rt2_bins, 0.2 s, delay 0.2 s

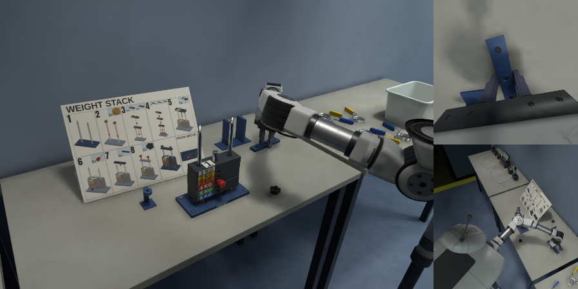R 722 -365 12, 1 -1 -100, -91 41 -1, 34. Base. Camera 396 773 652, 38 -79 -49, -89 -45 4

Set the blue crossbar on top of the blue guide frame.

0 129 130 136 128 128 128 255 128 128 128
